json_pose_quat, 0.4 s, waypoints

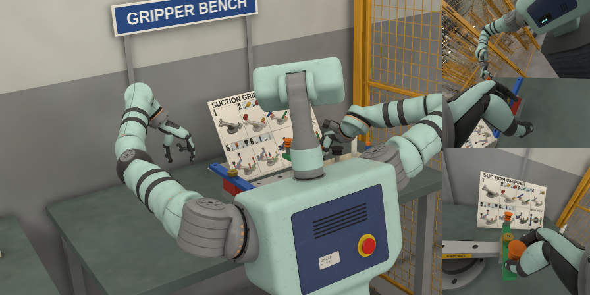R 492 -364 154, 26 45 -86, 87 -50 0, 10, tips 14 26 104, 18 48 105, 4 50 105. L 570 58 234, 0 0 -100, 51 86 0, 31, tips 13 -9 104, 13 -70 105, 6 -37 62. Base. Camera -849 682 845, 83 -44 -36, -49 -87 -7
{"right": {"position": [0.492, -0.364, 0.154], "rotation": [0.134, -0.834, -0.481, -0.233], "gripper": 0.010, "thumb": [0.014, 0.026, 0.104], "index": [0.018, 0.048, 0.105], "middle": [0.004, 0.050, 0.105]}, "left": {"position": [0.570, 0.058, 0.234], "rotation": [0.002, -0.265, -0.964, 0.000], "gripper": 0.031, "thumb": [0.013, -0.009, 0.104], "index": [0.013, -0.070, 0.105], "middle": [0.006, -0.037, 0.062]}, "base": [0.000, 0.000, 0.000]}

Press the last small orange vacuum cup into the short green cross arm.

{"right": {"position": [0.492, -0.364, 0.149], "rotation": [0.124, -0.838, -0.484, -0.221], "gripper": 0.000, "thumb": [0.014, 0.041, 0.099], "index": [0.017, 0.041, 0.102], "middle": [0.004, 0.043, 0.102]}, "left": {"position": [0.570, 0.057, 0.234], "thumb": [0.014, -0.009, 0.104]}}
